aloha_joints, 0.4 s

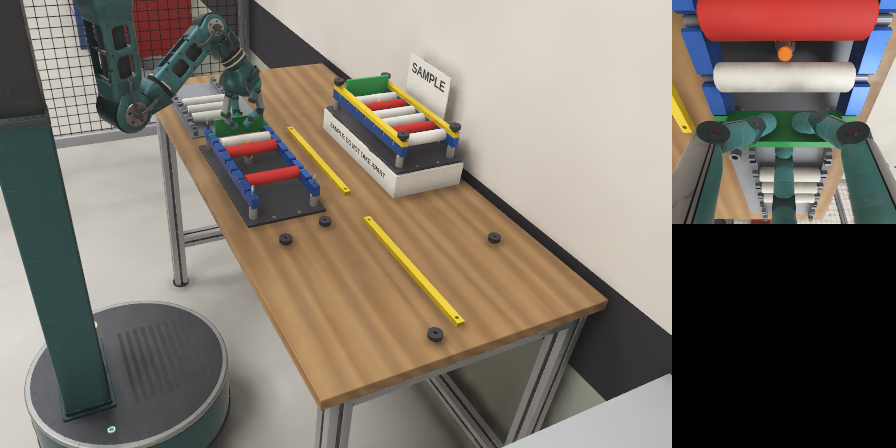R joints -23 -6 131 -24 -96 -133, 360 92 86, 1 15 -99, -87 50 6, 15, tips 0 -18 152, 16 9 152, -10 6 154. Torso joints 710. Base. Camera -74 -1238 756, 40 72 -57, 90 -44 7
[-0.404, -0.099, 2.279, -0.427, -1.670, -2.319, 0.10, 0.000, -0.018, 0.152, 0.016, 0.009, 0.152, -0.010, 0.006, 0.154, 0.710, 0.000, 0.000, 0.000]

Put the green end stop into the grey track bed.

[-0.406, -0.097, 2.282, -0.429, -1.674, -2.321, 0.10, 0.000, -0.019, 0.153, 0.017, 0.010, 0.152, -0.011, 0.006, 0.154, 0.710, 0.000, 0.000, 0.000]
